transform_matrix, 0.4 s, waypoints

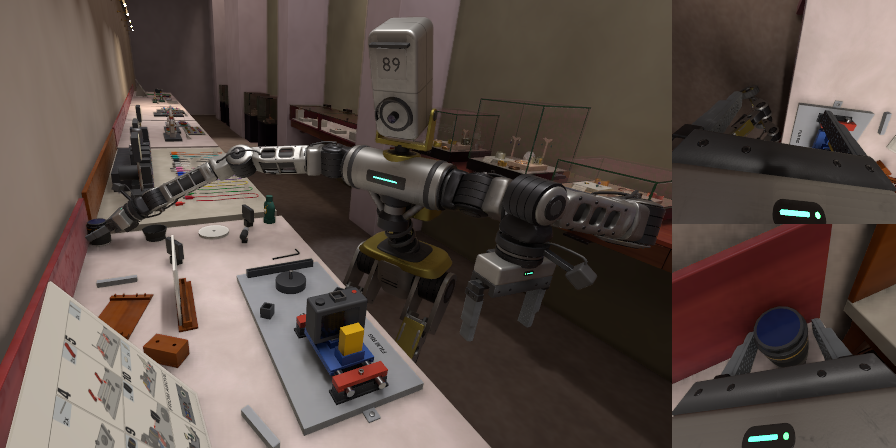R 571 -729 861, 67 -55 -50, -64 -77 0, 75. L 380 389 1008, 0 0 -100, 86 -50 0, 110. Base. Camera 920 461 1354, -74 -56 -38, -62 78 7
right matrix: 0.384 -0.640 0.666 0.571 -0.320 -0.768 -0.554 -0.729 0.866 0.000 -0.500 0.861; gripper: 0.075
left matrix: 0.504 0.864 0.002 0.380 0.864 -0.504 0.000 0.389 0.001 0.002 -1.000 1.008; gripper: 0.110
base: 0.000 0.000 0.000

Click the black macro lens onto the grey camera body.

right matrix: 0.383 -0.642 0.664 0.571 -0.321 -0.766 -0.556 -0.729 0.866 0.000 -0.500 0.860; gripper: 0.036
left matrix: 0.504 0.864 0.002 0.379 0.864 -0.504 0.000 0.388 0.001 0.002 -1.000 1.008
